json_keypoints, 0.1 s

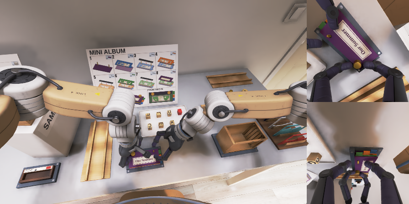R 305 -25 37, -7 58 -81, -99 -10 1, 32, tips 0 -24 146, 0 24 147. L 294 68 21, 0 0 -100, -83 56 0, 23, tips 0 20 130, 0 -20 130. Base. Camera 93 -5 605, 63 -3 -77, -5 -100 0
{"right": {"points": [312.8, -94.6, 134.5, 330.5, -22.6, 36.6, 279.1, -27.8, 37.2], "thumb": [0.0, -24.4, 146.1], "index": [0.0, 23.9, 146.8]}, "left": {"points": [294.2, 67.6, 141.3, 276.3, 79.8, 21.3, 312.3, 55.5, 21.3], "thumb": [0.0, 20.1, 130.1], "index": [0.0, -19.9, 130.3]}, "base": [0.0, 0.0, 0.000]}

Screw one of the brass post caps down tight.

{"right": {"points": [311.8, -95.1, 129.2, 332.6, -23.7, 31.0, 276.9, -29.2, 31.1], "thumb": [0.0, -23.9, 146.2], "index": [0.0, 27.6, 148.7]}, "left": {"points": [294.4, 66.9, 141.1, 275.8, 78.7, 21.1, 312.9, 55.5, 21.1], "thumb": [0.0, 20.2, 130.2], "index": [0.0, -20.2, 130.4]}, "base": [-0.3, 0.0, 0.000]}
